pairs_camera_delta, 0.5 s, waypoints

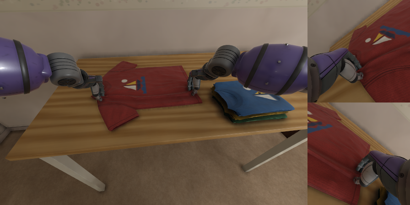R 181 -56 565, 0 71 71, -11 -70 70, 22, tips 15 29 124, 21 66 125, 4 67 125, -12 67 122. L -238 -23 533, 0 71 71, 11 70 -70, 14, tips 16 -36 122, 21 -64 124, 4 -66 125, -12 -64 121. Base. Head -6 45. Camera 376, 0 -71 -71

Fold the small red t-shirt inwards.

R: position x=+0 y=+1 z=+1 rotation rx=-0.1 ry=+0.0 rz=+0.0 grip=-5 thumb thumb_x=+0 thumb_y=+7 thumb_z=-1 index index_x=+0 index_y=-3 index_z=-1 middle middle_x=+0 middle_y=-2 middle_z=+0 ring ring_x=+0 ring_y=-6 ring_z=+0 | L: position x=+0 y=+0 z=+0 grip=+2 thumb thumb_x=+0 thumb_y=+0 thumb_z=+0 index index_x=+0 index_y=+1 index_z=+1 middle middle_x=+0 middle_y=+1 middle_z=+1 ring ring_x=+0 ring_y=+2 ring_z=+0
